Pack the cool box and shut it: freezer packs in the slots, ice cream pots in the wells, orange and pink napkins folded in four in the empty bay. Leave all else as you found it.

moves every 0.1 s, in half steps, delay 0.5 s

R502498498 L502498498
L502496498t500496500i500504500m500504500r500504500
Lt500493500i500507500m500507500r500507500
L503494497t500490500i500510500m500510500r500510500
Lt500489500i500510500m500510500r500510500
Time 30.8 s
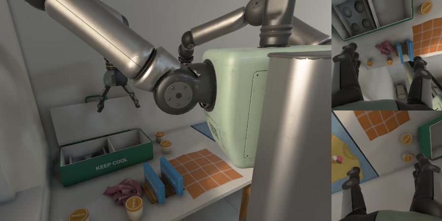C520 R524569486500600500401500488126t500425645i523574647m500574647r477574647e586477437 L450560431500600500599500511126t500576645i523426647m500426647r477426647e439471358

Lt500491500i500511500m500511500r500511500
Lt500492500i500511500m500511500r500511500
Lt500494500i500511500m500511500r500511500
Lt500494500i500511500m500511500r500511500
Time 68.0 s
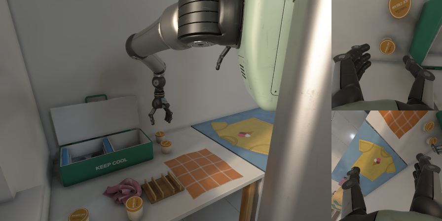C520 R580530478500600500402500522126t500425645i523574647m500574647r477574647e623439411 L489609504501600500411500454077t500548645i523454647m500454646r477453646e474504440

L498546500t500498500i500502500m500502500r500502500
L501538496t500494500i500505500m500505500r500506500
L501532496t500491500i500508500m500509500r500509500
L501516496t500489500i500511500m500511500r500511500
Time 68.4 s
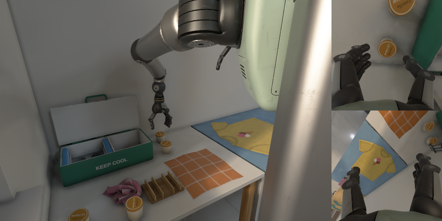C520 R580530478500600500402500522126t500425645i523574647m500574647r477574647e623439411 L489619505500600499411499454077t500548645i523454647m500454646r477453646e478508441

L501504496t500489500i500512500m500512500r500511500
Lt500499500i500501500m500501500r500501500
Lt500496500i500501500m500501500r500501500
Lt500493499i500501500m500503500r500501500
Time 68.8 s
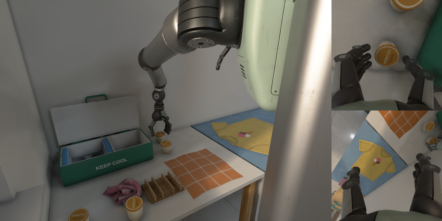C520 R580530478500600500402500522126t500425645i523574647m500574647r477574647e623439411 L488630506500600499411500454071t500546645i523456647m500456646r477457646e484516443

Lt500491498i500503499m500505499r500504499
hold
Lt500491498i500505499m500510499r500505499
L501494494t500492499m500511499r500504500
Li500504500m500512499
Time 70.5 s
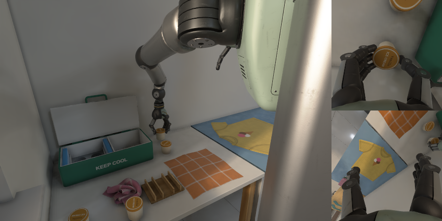C520 R580530478500600500402500522126t500425645i523574647m500574647r477574647e623439411 L488624505500600500411500454053t500535645i523469646m500464647r477471646e482514442

L416474451494500507500
L409492448496500507500
L411502448496500507500
L411502448494500507500
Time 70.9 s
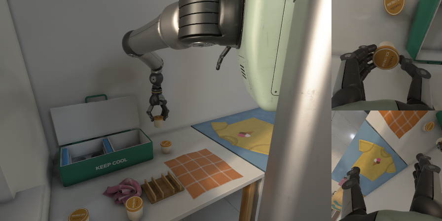C520 R580530478500600500402500522126t500425645i523574647m500574647r477574647e623439411 L485602504499600500411500454053t500535645i523469646m500464647r477471646e471501438

L411502448494500507500
L407502445496500507500
L409502446496500507500
L409502448496500507500
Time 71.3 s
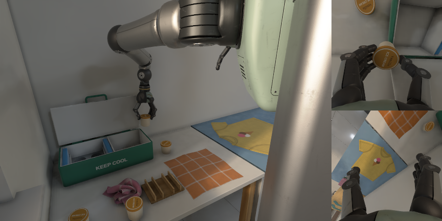C520 R580530478500600500402500522126t500425645i523574647m500574647r477574647e623439411 L465598493494600497411494454053t500535645i523469646m500464647r477471646e460497430

L411502448496500507500e484494478
L409502448496500507500
L410500450498500508500
L411502448498500508500
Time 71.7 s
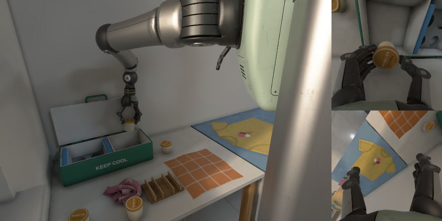C520 R580530478500600500402500522126t500425645i523574647m500574647r477574647e623439411 L445599482489599494412487455053t500535645i523469646m500464647r477471646e452497421

L409502446496500507500
L409500446496500507500
L411500448496500507500
L416500451496500507500
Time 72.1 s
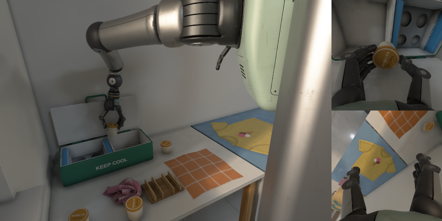C520 R580530478500600500402500522126t500425645i523574647m500574647r477574647e623439411 L424600472484598491412482455053t500535645i523469646m500464647r477471646e448495414

L437500462499500506500
L458498475499500504500
L481496486
L497496493500500502500
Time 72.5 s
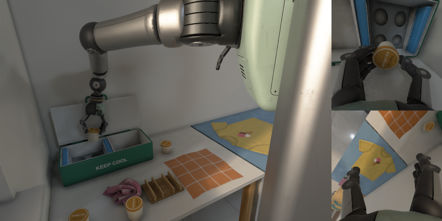C520 R580530478500600500402500522126t500425645i523574647m500574647r477574647e623439411 L404601460479597489414476456053t500535645i523469646m500464647r477471646e445496409

hold
hold
hold
L498520498
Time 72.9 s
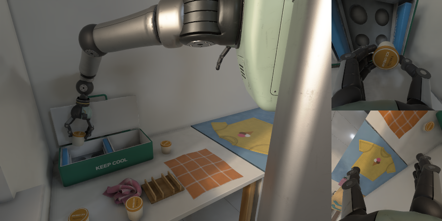C520 R580530478500600500402500522126t500425645i523574647m500574647r477574647e623439411 L390602454476596487414473456053t500535645i523469646m500464647r477471646e444498408

L495544497
L497558497
L496558499
L498558498502502500500
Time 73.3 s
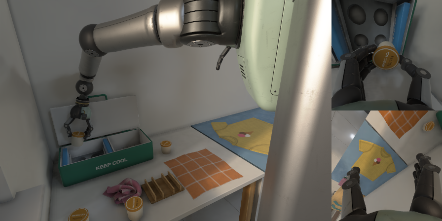C520 R580530478500600500402500522126t500425645i523574647m500574647r477574647e623439411 L390602454475596487415472456053t500535645i523469646m500464647r477471646e444498408

L503552497
L503536497e528544522
L503524497502500498500e525538518
L503516497503500495500e522536511
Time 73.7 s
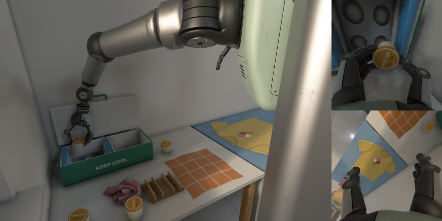C520 R580530478500600500402500522126t500425645i523574647m500574647r477574647e623439411 L389612454476596487415472456053t500535645i523469646m500464647r477471646e448503412

L503516495504500493500
L501512496506500493500
L501510496506500493500
L503504495503500495500
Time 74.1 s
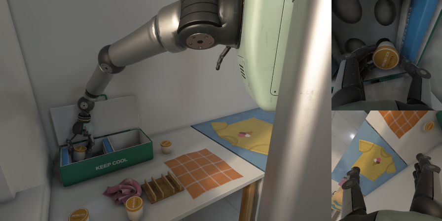C520 R580530478500600500402500522126t500425645i523574647m500574647r477574647e623439411 L388623454476596487414473457053t500535645i523469646m500464647r477471646e453513417

hold
hold
hold
hold
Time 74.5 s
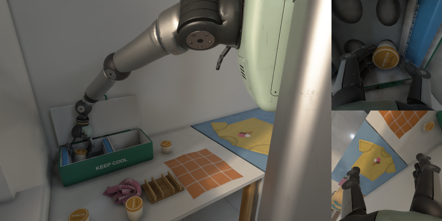C520 R580530478500600500402500522126t500425645i523574647m500574647r477574647e623439411 L388627454481598490413479456053t500535645i523470646m500464647r477471646e457520419

L505496497t500496500i500501500m500506500
Lt500499500i500499500m500500501r500499500
L507494497t500501500m500499500
hold
Lt500501500i500498500m500499499r500499500
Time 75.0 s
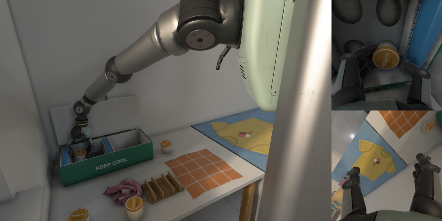C520 R580530478500600500402500522126t500425645i523574647m500574647r477574647e623439411 L388628453483598491413481455053t500535645i523470646m500464647r477471646e458522418

Lm500499500r500498500
Lt500504500i500494500m500495500r500494500
Lt500505500i500493500r500492500
Lm500497499
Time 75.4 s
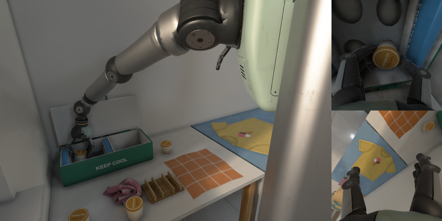C520 R580530478500600500402500522126t500425645i523574647m500574647r477574647e623439411 L388628454483598491413481456055t500536645i523469646m500463648r477470646e458522419

L503496495t500502500m500500499
Lm500502500
L505494495m500503500r500499500
Lm500502500
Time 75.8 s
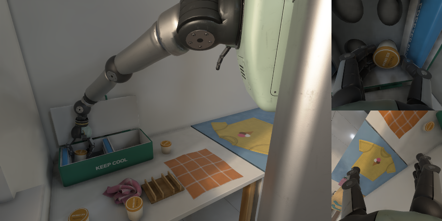C520 R580530478500600500402500522126t500425645i523574647m500574647r477574647e623439411 L388628454483598491413481456059t500538645i523467646m500461647r477468646e458522419

L505492495
L507486495
L509472496
L513448497
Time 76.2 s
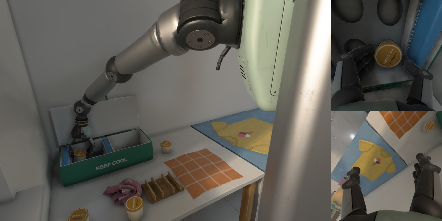C520 R580530478500600500402500522126t500425645i523574647m500574647r477574647e623439411 L388628454483598491413481456065t500542645i523462646m500459646r477462646e458522419

L519418498
L534406503500498498500t500503500i500496500m500497500r500495500
L558414508500496498500t500507500i500492500m500493500r500492500
L583440514501492496500i500492500m500493500r500492500
